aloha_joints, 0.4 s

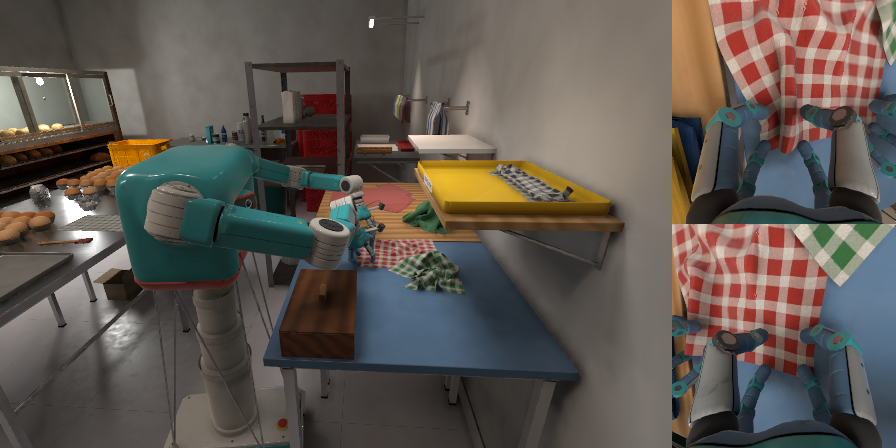R joints 75 11 -73 79 -128 71 50, 489 93 25, 35 25 -90, -74 -52 -43, 50, tips 0 -31 123, 32 0 123, 0 31 123, -31 0 123. L joints 47 52 -45 98 -108 71 -11, 515 228 25, 22 -33 -92, 52 -76 40, 50, tips 0 32 123, 31 0 123, 0 -32 124, -32 0 123. Torso joints 407. Base. Camera 318 -936 567, 7 92 -38, 100 -8 -2
[0.815, 0.914, -0.781, 1.705, -1.881, 1.247, -0.187, 0.40, 0.000, 0.032, 0.123, 0.031, 0.000, 0.123, 0.000, -0.032, 0.124, -0.032, 0.000, 0.123, 1.309, 0.189, -1.275, 1.387, -2.227, 1.231, 0.878, 0.39, 0.000, -0.031, 0.123, 0.032, 0.000, 0.123, 0.000, 0.031, 0.123, -0.031, 0.000, 0.123, 0.407, 0.000, 0.000, 0.000]

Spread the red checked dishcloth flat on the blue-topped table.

[0.779, 0.950, -0.785, 1.810, -1.905, 1.258, -0.119, 0.42, 0.000, 0.032, 0.123, 0.031, 0.000, 0.123, 0.000, -0.036, 0.125, -0.032, 0.000, 0.123, 1.290, 0.224, -1.287, 1.506, -2.232, 1.288, 0.945, 0.41, 0.000, -0.032, 0.123, 0.032, 0.000, 0.123, 0.000, 0.035, 0.124, -0.031, 0.000, 0.123, 0.407, 0.001, 0.000, 0.000]
